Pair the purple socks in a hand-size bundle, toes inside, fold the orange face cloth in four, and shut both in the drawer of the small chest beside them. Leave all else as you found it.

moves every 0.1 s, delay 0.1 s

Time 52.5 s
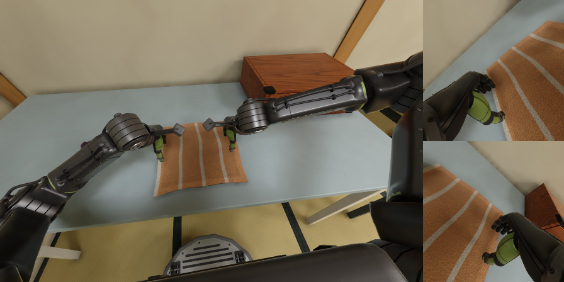C549 R515606344499600500484500599060t515509624i521584625m504584625r488584621l473586610e591531311 L456607333500600500516500401060t515491624i521416625m504416625r487415622l472414609e397591277 E492549

R499513501t500504500i500495500m500495500r500495500l500497499 L500513499t500496500i500505500m500505500r500505500l500506500
R500510501t500504500i500495500r500495500l500497500 L500510499t500496500i500505500m500505500r500505500l500506500
R500506499t500504500i500495500m500496500r500495500l500495500 L500506499t500496500i500505500m500505500r500505500l500506500
R501505498t500504500i500495500m500496500r500495500l500494500 L500505498500500500500t500496500i500505500m500505500r500505500l500506500
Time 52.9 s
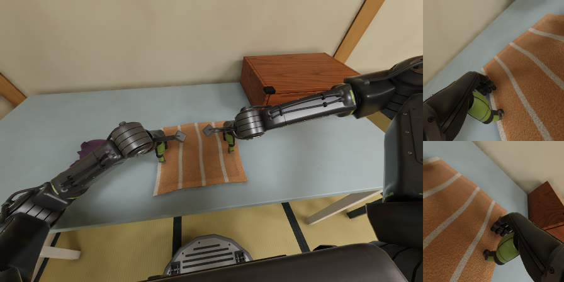C549 R515611345499600500484500599048t515515624i521578625m504578625r488577621l473582609e590535313 L455612333500600500516500401049t515486624i521422625m504422625r487422622l472423609e396593274 E492549

Rt500504500i500495500m500496500r500495500 Lt500495500i500505500m500505500r500505500l500506500
R501505499499500499500t500504500i500495500m500496500r500495500l500495500 Li500505500m500504500r500505500l500505500
Rt500499500i500495500m500496501r500495500l500495500 Lt500499500i500505500m500504500r500505500l500505500
Rt500499500i500495500m500496501r500496500l500495500 Li500505500m500504500r500505500l500505500
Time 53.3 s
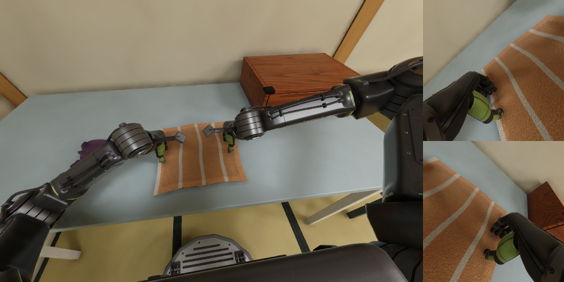C549 R515612345499600501484499599042t515517624i521573625m504574625r488571621l473575609e590535313 L455612333500600501516501401042t515484624i521427625m504428625r487428622l472430609e396594275 E492549

Ri500495500m500496501r500496500l500495500 Li500505500m500504501r500505500l500505500
Ri500494500m500495500r500496500l500495500 Li500505500m500504501r500505500l500505500
Ri500494500m499495500r500496500l500495500 L500505499i500505500m500504500r500505500l500505500
Ri500494500m499495500r500496500l500495500 Li500505500m500505500r500505500l500505500
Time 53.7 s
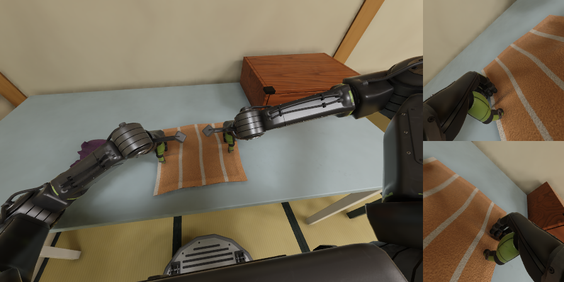C549 R515611345500600501484499599038t515516624i521569626m505569625r488566621l473569609e590535313 L455612333500600501516501401038t515485624i521432625m504432625r488435622l472436609e396594274 E492549

Ri500494500m500496500r500496500l500495500 Lt500499500i500505500m500505500r500505500l500505500
Ri500494500m500496500r500496500l500495500 Li500505500m500504500r500505500l500505500
Ri500494499m500496500r500496500l500495500 Li500505500m500505500r500505500l501505500
Ri500494499m500496500r500496500l500495500 Li500505500m500504500r500505500l501505500
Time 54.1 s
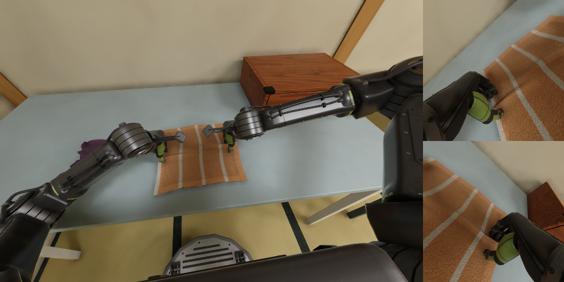C549 R514611345500600501484499599032t515516624i521562626m504563625r488561621l473563609e590535313 L455612333500600501516501401032t515485624i521437625m504438625r487441622l472442609e396594274 E492549

Ri500494500m500496501r500496500l500495500 Li500505500m500504500r500505500l500505500
Rm500496501r500495500l500495500 Li500505500m500504500r500505500l500505500
Ri500495500m500496500r500495500l500495500 Li500506500m500504501r500506500l500504500
Ri500494499m500495500r500495500l500495500 Li500506500m500504501r500506500
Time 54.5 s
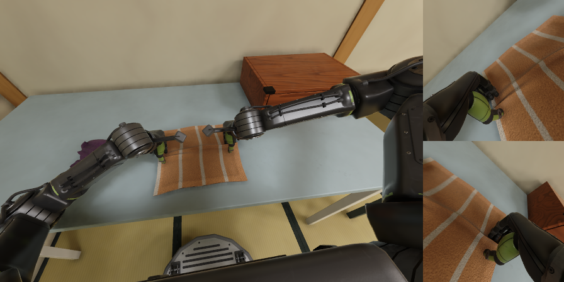C549 R515611345500600501484499599026t515516624i521556626m504557625r488556621l472556609e590535313 L455612333500600501516501401027t515485624i521443626m504443625r487447622l472448609e396594274 E492549

Ri500494499m500496500r500495500l500495500 Li500506500m500505500
R501505498m500496501r500495500l500495500 Li500506499m500505500
Ri501496500m500496501r500496500 Li500506499m500505500
Rm500496500 Lt500495500i500502499m500502500
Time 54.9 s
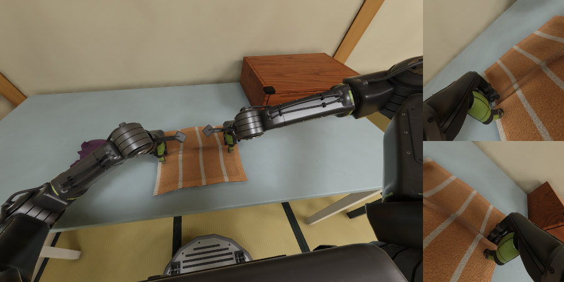C549 R515612345500600500484500599019t515516624i521550625m504551625r488550622l472550609e590535313 L455612333500600501516501401021t515485624i521450626m504449625r487453622l472451609e396594274 E492549

Rt500508500i500501500m500501500 Lt501476496i499508497m500503498
Rt502524496i499494497m500498498 Lt503461489i498514493m501506496
Rt503538489i498486493m500494496 L500505499t505452481i498521489m501509494
Rt505545482i498480490m501490495 Lt504459482m501510495
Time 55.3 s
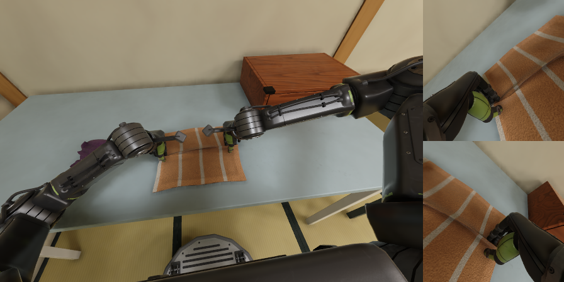C549 R514612345500600500484500599012t515521624i521548624m504549624r488547622l472548609e590535313 L455612333500600500516500401005t516474624i520456623m504453623r487453622l472451609e396594275 E492549

Rt504538483i497479490m501489496 Li497519489
Rt504538483 Lt504459481m501510496
Rt504539481i497479488m501489495 Lt504458481
Rt504541480
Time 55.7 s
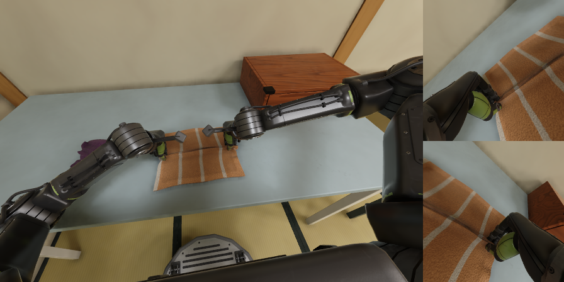C549 R514612345500600500484500599002t516529624i521546624m505546624r488547622l472548609e590535314 L456612333501600501516501401002t516472624i521455624m504455624r487453622l472451609e396594275 E492549

R501503499e500497500 L500503499t504458480
R501495497 L500496497
R502483494 L500485494
R502468490 L501469490e499483512
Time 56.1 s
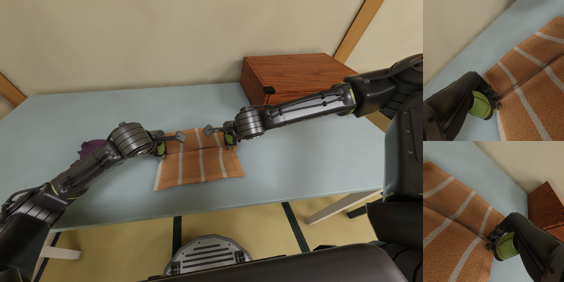C549 R515611344500600500484500599002t516530624i521547625m505546625r488547622l472548609e590533313 L456611332500600500516500401000t516470624i521453624m503455624r487453622l472451609e396593275 E492549

R502457487 L502456487i497522488e495466519
R503452485 L502451485e491453521
R503451486 L502451486e491447519
R502451488 L502451488t504460480e492444515
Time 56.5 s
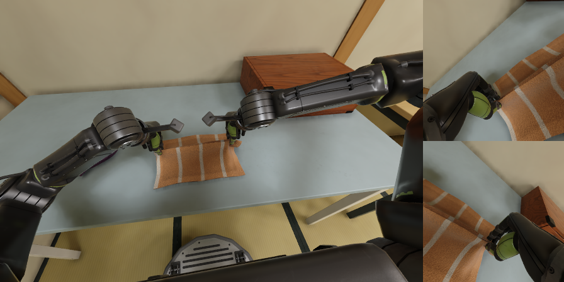C549 R516595339500600500484500599002t516530624i521547625m505546625r488547622l472548609e593525308 L456595327500600501516501401000t516469624i521453625m503455624r487453622l472451609e394581281 E492549

R501458495 L500458495e494449509
R498479512 L498480512e492463501
R495502528 L496502528e491477496
R494518536 L494518535e495493496
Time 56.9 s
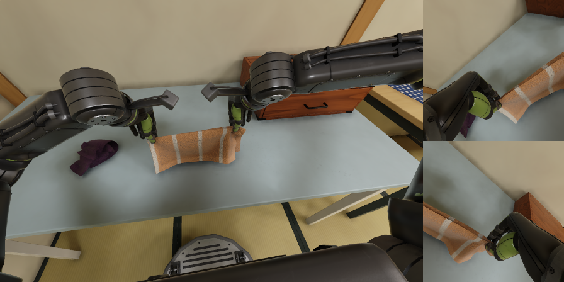C549 R516579339500600500484500599002t516530624i521547625m505546625r488547622l472548609e595518303 L457580327500600501516501401000t516469624i521453625m503455624r487453622l472451609e391560285 E492549

R494525537 L494525536e500506499
R495528535 L494528535e502513500
R495528533 L495528534e505515502
R495527531 L495527533e507518503
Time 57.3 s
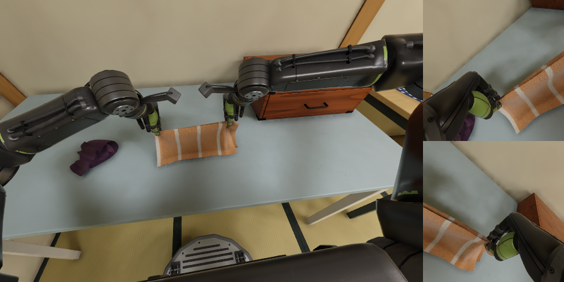C549 R513589354500600499484501599002t516530624i521547625m505546625r488547622l472548609e590523309 L454589342500600500516500401000t516469624i521453625m503455624r487453622l472451609e390560284 E492549

R495526530 L495527531e509519504
R496524528 L496525528e509516504
R496522526 L496524526e508511504
R496520523 L496522524
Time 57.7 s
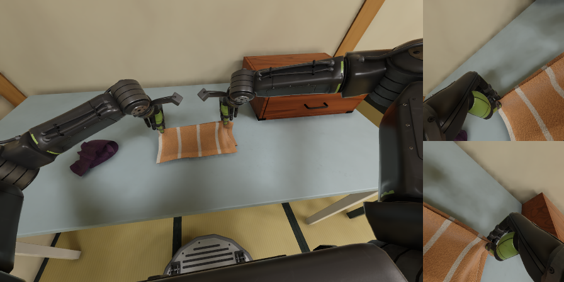C549 R511600367500600499484501599002t516530624i521547625m505546625r488547622l472548609e584530314 L452600355500600500516500401000t516469624i521453625m503455624r487453622l472451609e394567286 E492549

R497518521 L497519521
R498514517 L498516517
R498510512 L498512512
R499505506 L499505506
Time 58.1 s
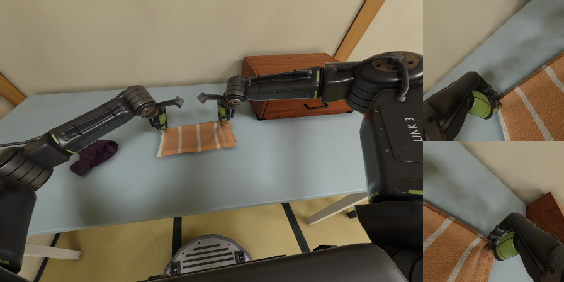C549 R510608377500600499484501599001t516530624i521547625m505546625r488547622l472548609e578536318 L450609364500600500516500401000t516469624i521453625m503455624r487453622l472451609e397570288 E492549

hold
hold
hold
R500499501t504539482i497480489m500491494r499501500l500502500 L500499502t503462482i497520489m502507495r500498500l499499501
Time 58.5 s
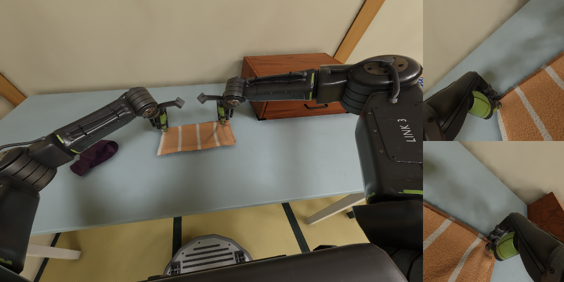C549 R509610378500600500484500599002t516530624i521547625m505546625r488547622l472548609e577537318 L450610366500600500516500401000t516469624i521453625m503455624r487453622l472451609e398571288 E492549

R500498504t502524491i499496497m499505499r499510502l497510502 L499498504t500483496i500498500m500489502r499487504l496488503
R499498505t499496500i500522502m499525502r499526502l497526502 L499497505t499518503i501462504m498458505r497458504l496461500
R499498505t499478501i500532501m500532501r500535501l499531501 L499497505t499540501i501450501m500443501r498450501l499453495
R499497505t499472501i499533499m500528500r501523499l502525499e495498501 L500497505t499549499i499449496m501452498r500456496l503465493
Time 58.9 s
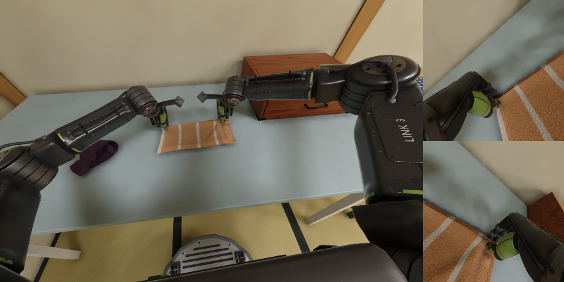C549 R509609380500600500484500599005t516534623i522553626m504554625r487558623l469559611e577537319 L450610368500600500516500401008t516465624i522443627m503441628r486437626l468436612e398570289 E492549

R499495505t499479501m500516499l502513498 L500496505i498472495m502476496r503477495l503483494
R499486505t500493499i500508499m500508499r501505498l503507498 L500488505t500513497i499490497m501492498r502490497l503491495
R501476503m500504500 L497479504t500503499m500498499
R510470491502500501500t500501500 L488470496500503500500l501495497
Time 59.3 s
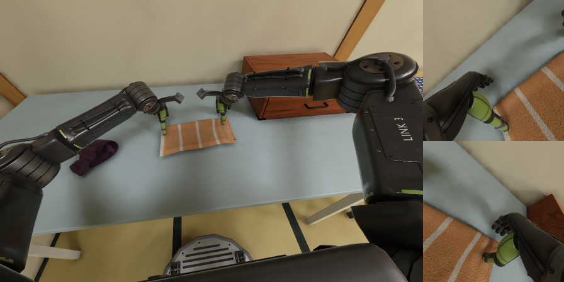C549 R509607382500600500484500599061t515508624i521585625m504583625r488581622l471584610e575536319 L449607370500600500516500401096t515512623i521394624m504394626r487394622l471400605e400569290 E492549

R521470475504500501500l500501500e531481484 L477466486500506500500
R529475463505500500500e540483478 L468469476500508500500
R532481458505500500500e544490474 L462476470500509500500
R535486458505500501500e544497471 L459483469500510500500
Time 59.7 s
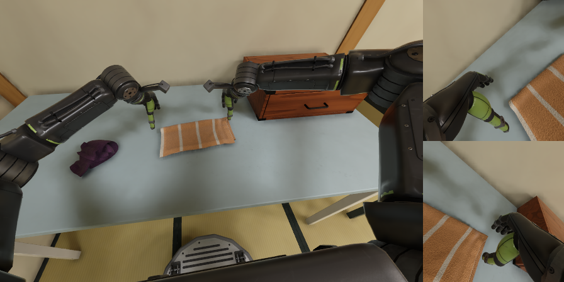C549 R516595374499600505484495599061t515509624i521585625m504584625r488584621l472587609e587529312 L441595366500600500509501400096t515513623i521394624m504393625r487393622l472395602e392564284 E492549

R537487460506501501500e545501467 L458485470500510500500
R541488464506501501500e546505462 L457489470499510500500
R545488470505500501500 L456492471499510500500
R550490479505500501500 L455497472500509500500
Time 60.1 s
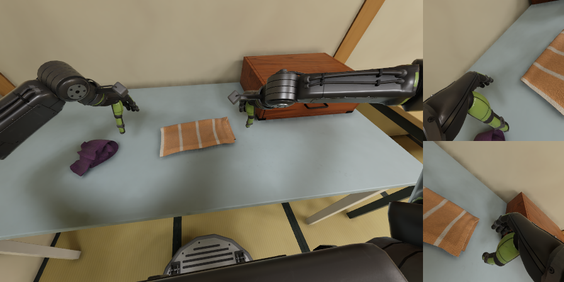C549 R532589358498599514485485598061t515509624i521585625m504584625r488584621l472587609e607529299 L422589353500600500494500400096t515512623i521394624m504393625r487393622l472395602e377561268 E492549

R553492489505500500500 L454502473500508500500
R554494498505500500500 L456505476499508500500
R554496505505500500500 L459505479499507500500
R554497509504501501500 L468504483500505500500
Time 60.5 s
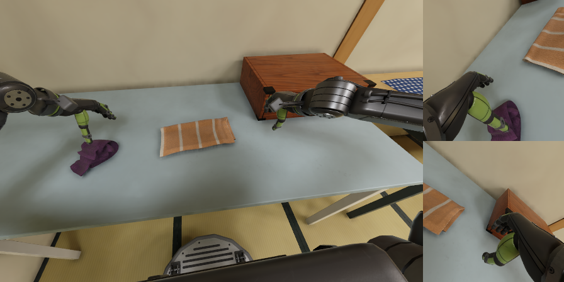C549 R554586354497597522485477596061t515509624i521585625m504584625r488584621l472587609e624540278 L403590342500600500481500402096t515512623i521394624m504393625r487393622l472395602e369560249 E492549

R553496511504501501500 L478503488500503500500
R553496512504500501500 L489502494
R553498513504500500500 L496500498500501500500
R552499515504500500500
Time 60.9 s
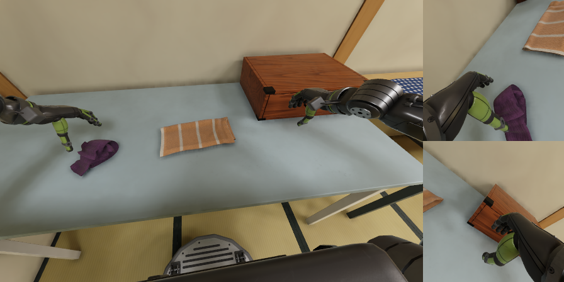C549 R577584359495596528486471595061t515509624i521585625m504584625r488584621l472587609e631550263 L393591336500600500476500403096t515512623i521394624m504393625r487393622l472395602e367558241 E492549

R551502517504500500500
R546506521503500500500
R539510524
R528510522501501500500
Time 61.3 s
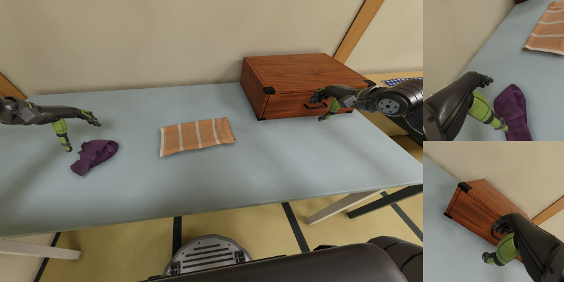C549 R599586367495594533487466593061t515509624i521585625m504584625r488584621l472587609e632554258 L392591336500600500476501403096t515512623i521394624m504393625r487393622l472395602e367558241 E492549

R519507516
R509503507
R503500501
hold
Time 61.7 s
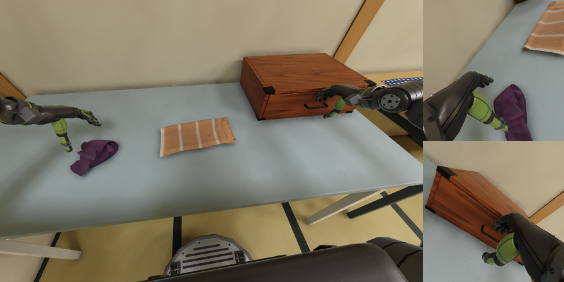C549 R608589374495594534488466593061t515509624i521585625m504584625r488584621l472587609e631552261 L393591336500600500476500403096t515512623i521394624m504393625r487393622l472395602e367558241 E492549

hold
R499499500
hold
R499502502 L500504499
R500506506 L501512498
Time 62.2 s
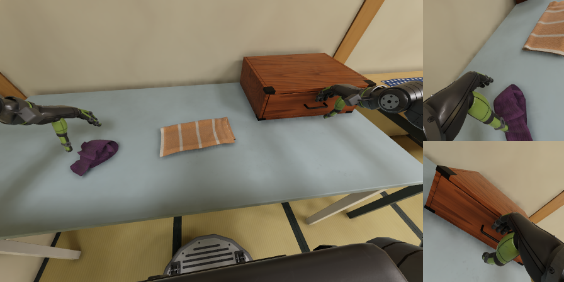C549 R608589374495594534488466593061t515509624i521585625m504584625r488584621l472587609e631551262 L393591336500600500476500403096t515512623i521394624m504393625r487393622l472395602e367558241 E492549

R501511511 L501521498
R501516514 L500526499
R500518512 L499528499
R500518507 L500527499
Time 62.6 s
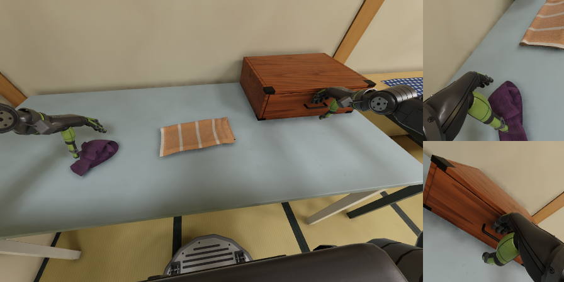C549 R608594378495594534488466593059t515509624i521585625m504581625r488584621l472587609e630550266 L393599336500600500476500403096t515512623i521394624m504393625r487393622l472395602e367560239 E492549

R500520505m500506500 L500525501e500501499
R499517505m500508500 L500521503
R499512504m500509501 L500513503
R498508504m500511501 L500507502
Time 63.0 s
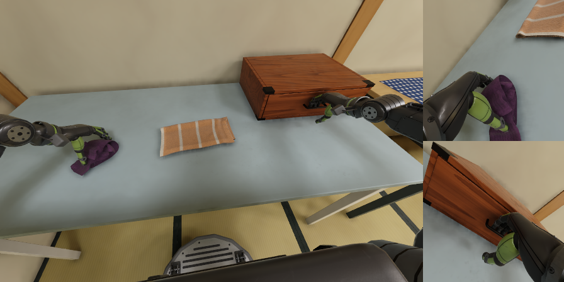C549 R609600380495593536488463592058t515509624i521585625m504578624r488584621l472587609e629550269 L393610336500600501476501403096t515512623i521394624m504393625r487393622l472395602e367561240 E492549

Rm500512501r499501500
Rm500513501
Rm500514501
Rm500515500
Rm500516500
Rr500501501 L500501503
Rm499517500 L500501504
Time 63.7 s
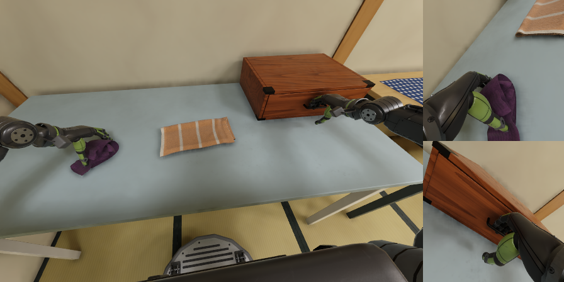C549 R609601380495593536488463592058t515509624i521585625m504580625r487585621l472587609e629551269 L393611336500600501476501403096t515512623i521394624m504393625r487393622l472395602e367561240 E492549

Rm499518500
Rr500499500
Rm499519500
Rm500520500
hold
Rm500521500
Rm500522499
L500501502
Rm499522499
Rm499523499
hold
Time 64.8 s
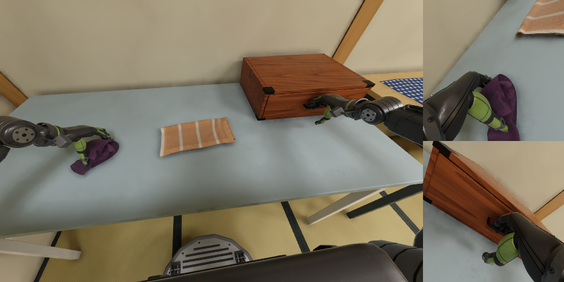C549 R609602380495593536488464592059t515509624i521585625m504582625r487585622l472587609e629551269 L393612337500600501476501403096t515512623i521394624m504393625r487393622l472395602e367562241 E492549

Rm499523499
Rm499524499
hold
hold
Rm499525499
hold
hold
Rm500525498
hold
Rm500525498
Rm499525498
Rm499526498
hold
hold
hold
hold
hold
hold
hold
hold
Rm499527497
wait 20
Rm498526498
hold
hold
hold
hold
hold
hold
hold
hold
hold
Rm499526497
hold
hold
Rm499526498
hold
hold
hold
Rm500526498
hold
hold
Lt503484502m500512501r500507501l500507504
Rm499526498 Lt504475503i501510503m500518501r500518503l498515507
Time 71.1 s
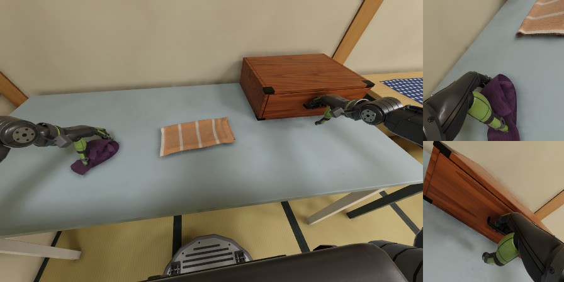C549 R609602380495593536488464592060t515509624i521585625m504584626r487585622l472587609e629551269 L393612337500600501476501403096t515512623i521394624m504394625r487393622l472395602e367562241 E492549

Lt503474502i501517504m500518501r499518503l497515507
Lt502479499m500516499r500518501l498511504
Li500511502m500515500r500516500l500506502
Li499508500m500514499r501512499
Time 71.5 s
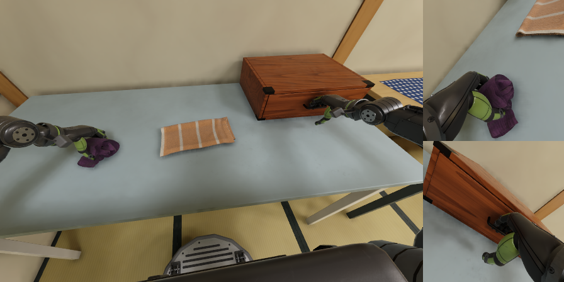C549 R609602380495593536488464592060t515509624i521585625m504584626r487585622l472587609e629551269 L393611337500600501476501403056t519483625i522410628m504416626r487415625l469412610e367562241 E492549

Lm500511499r501509498l501503500
Lt500498500r500506498l500501500
Li500506499r500504498l500501500
Li500507499m500502500l501504500
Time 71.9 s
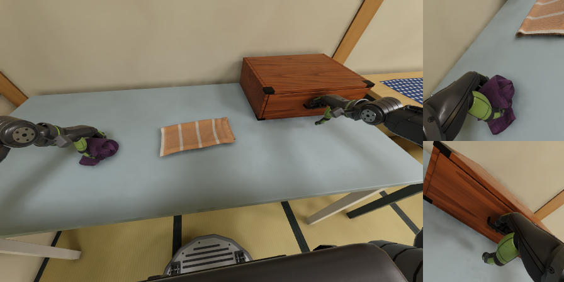C549 R609602380495593536488464592060t515509624i521585625m504584626r487585622l472587609e629551269 L393611337500600501476501403043t520480624i521417628m504427625r487427623l470415610e367562241 E492549

Li500507499l501504500
Rm498526498 Li500507498l501503500
Li500506498l501504500
Ll501504500
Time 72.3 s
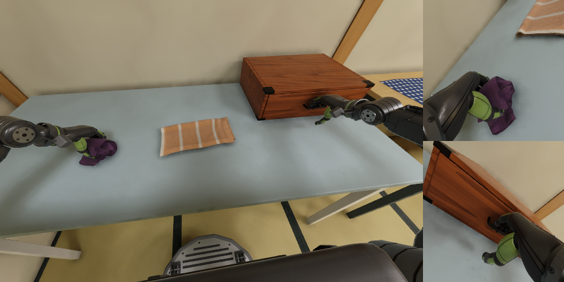C549 R609602380495593536488464592061t515509624i521585625m504584626r487585622l472587609e629551269 L393612337500600501476501403038t520480625i521426626m504428625r487428622l471419610e367562241 E492549

Ll501504499
Rm499525498 Ll501503499
Ll501503499
hold
L500500502
R498501505 L500494502
R498501500 L500485502
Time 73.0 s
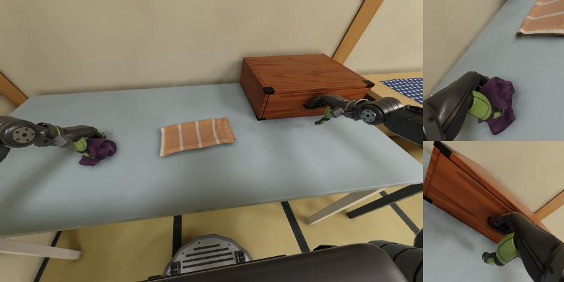C549 R609602380495593536488464592061t515509624i521585625m504584626r487585622l472587609e629551269 L393611337500600501476501403037t520480625i521428625m504428625r487428622l473426609e367562241 E492549

R500501490 L500472502
R501500478m499520497 L501461501
R503498465m500514497 L502455500
R504498454i500494501m501508498r501496499l501492502 L503453499500501500500
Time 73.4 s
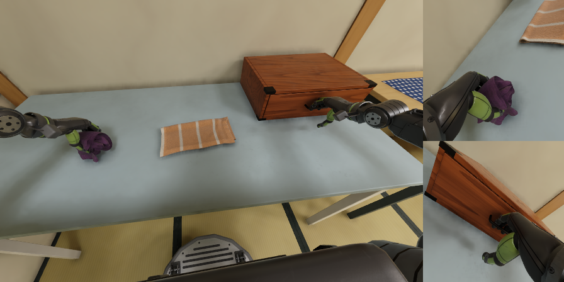C549 R609602373495594535488465593069t515509624i521589625m503597626r487588622l471593608e631552261 L393601336500600500476500403037t520480625i521428625m504428625r487428622l473426609e367559239 E492549

R504498450i500493501m501505499l501491502e503519450 L509452501500503500500
R504498450i500491501m501503499r501495499e499521450 L515452505500505500500
R504499452m501502500r501495500l501489502e495521452 L521456509500506500500
R505499452i500491500m501501500r501495500 L525460511500507500500
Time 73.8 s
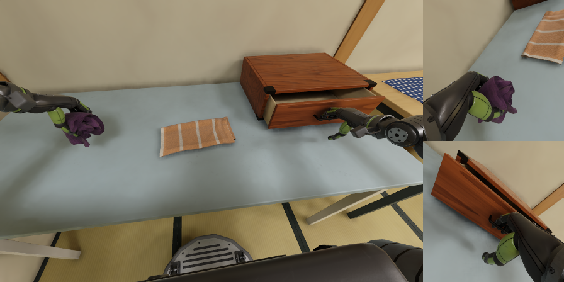C549 R612602355496594534487466593067t515509624i521588625m503594625r487587621l472592608e632559243 L397580338500600500472500404037t520480625i521428625m504428625r487428622l473426609e368557246 E492549

R505500451m501500500r501495500l501489502 L523469509500506500500
R505500451i500492500m502499500l501490502 L516477506500505500500
R504500453m501499500l501490502e483512454 L508487503
R504500456m501499500r500497500l501490502
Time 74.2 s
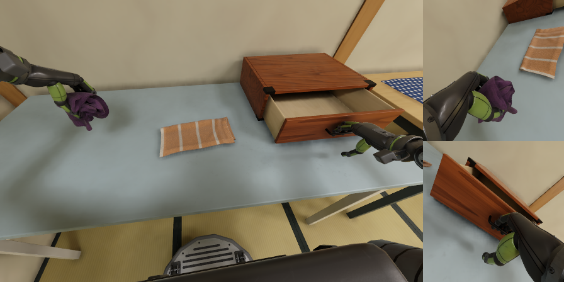C549 R615602336496594535487465593063t515509624i521584625m504590625r488584622l472588608e628565222 L406567342500600500463500407037t520480625i521428625m504428625r487428622l473426609e371554257 E492549

R503501464499499501500m501499500
R502501472i500496500m501499500r499499500l501491502
R501501483i500497500
Ri500498500r500501500
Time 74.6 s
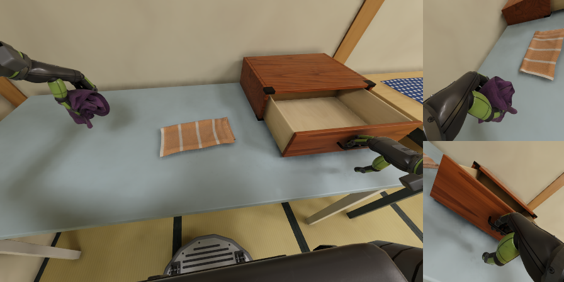C549 R617602322495594535487465593060t515509624i521582626m505586625r488582622l472586609e622568209 L407566343500600500463500407037t520480625i521428625m504428625r487428622l473426609e372554259 E492549

Rm500500501r500501500
Ri500499499r500502500l502493501
Rm499500500
Ri500501500l502494501
Rm499499499r500501500 L500499499
L500499498
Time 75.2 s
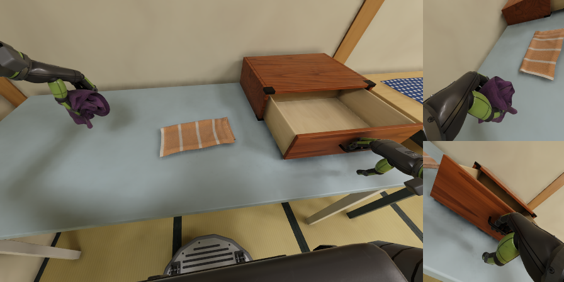C549 R617602321495594534486465593060t515509624i521582625m504585626r487584622l473586610e622568207 L407566342500600500463500407037t520480625i521428625m504428625r487428622l473426609e372554259 E492549

Ri500501500l501494501
hold
R499501498l501495501 L500499500
hold
Ri500501500
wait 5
Rl502495500
hold
hold
hold
hold
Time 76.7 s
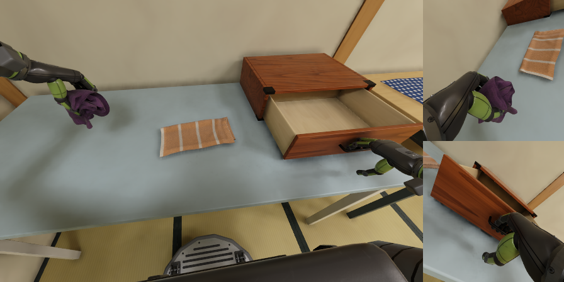C549 R617602321495594534486466593060t515509624i521584625m504585625r487585622l473587609e622568207 L407566342500600500463500407037t520480625i521428625m504428625r487428622l473426609e372554258 E492549

R499500498500501500500
hold
Rl501494501
hold
Rl501494502
hold
Rl501495502
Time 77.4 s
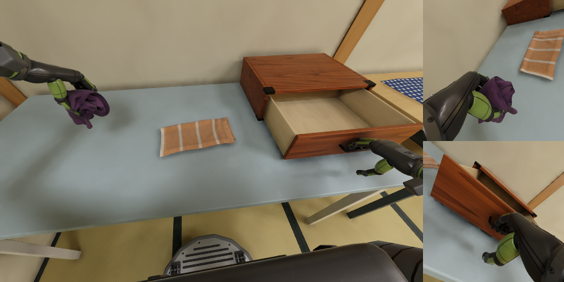C549 R617602321495594534487466593060t515509624i521584625m504585625r487585622l473587609e622568207 L407566342500600500463500407037t520480625i521428625m504428625r487428622l473426609e372554258 E492549

Rt500499500i500501500m500501500r500501500l501496501
R500495499t500497500i500503500m500503500r500504500
R500487499i500503500l502497501
R500474500e502498503
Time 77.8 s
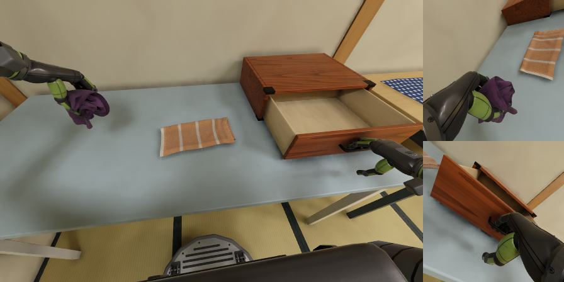C549 R617601321495594534487466593062t515508624i521585625m504585625r487586622l473586610e622568207 L407566342500600500463500407037t520480625i521428625m504428625r487428622l473426609e372554259 E492549

R499461501l500504499e504496506 Le499497499
R494457505499496499500l499505499e508494512
R488460511499491498500l498505499
R483469517499486498500m500503500
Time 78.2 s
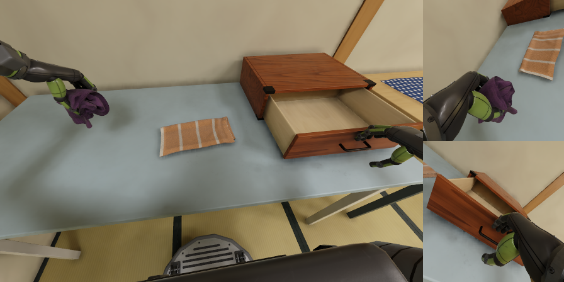C549 R616587321495594533485466593065t515506624i521587625m504585625r487588622l474586610e623565210 L407565342500600500463500407037t520480625i521428625m504428625r487428622l473426609e372552258 E492549

R479481519498483497500
R478488520497482496500
R478491520497482496500
R477492519498482497500
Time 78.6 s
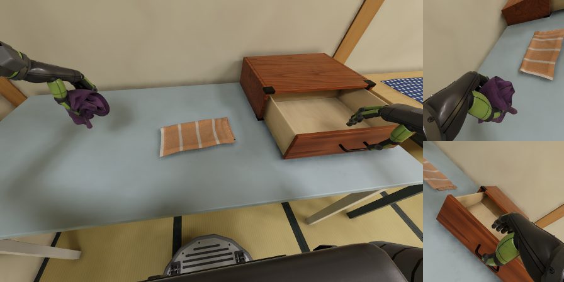C549 R607578328492595529462470588066t515506624i521587625m504588625r487588622l473589609e629561223 L407566342500600500463500407037t520480625i521428625m504428625r487428622l473426609e371552258 E492549

R476492518498483497500
R475493517498483497500
R474494517498482497500
R472495516498482496500
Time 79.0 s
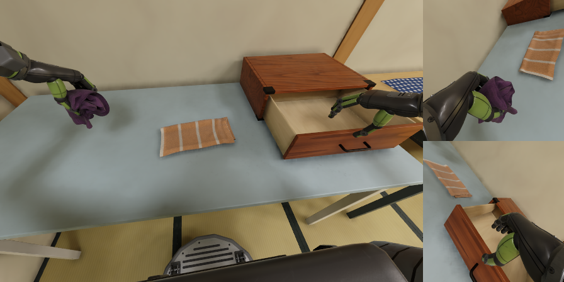C549 R597575336490597523440475576067t515506624i521587625m504588625r487588622l473589609e632557239 L407566342500600500463500407037t520480625i521428625m504428625r487428622l473426609e371552258 E492549

R470496515498483496500
R468497514498483497500
R467499513498482497500
R465501512498482497500
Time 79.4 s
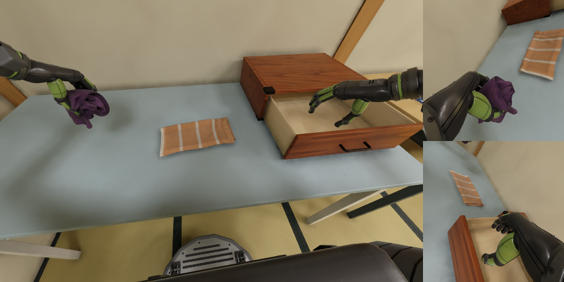C549 R584573342490598517421481558067t515506624i521587625m504588625r487588622l473589609e632552255 L407566342500600500463500407037t520480625i521428625m504428625r487428622l473426609e372552258 E492549

R464502511497483496500
R462502510498483496500
R460503509498482497500
R458505509498482497500e482487539
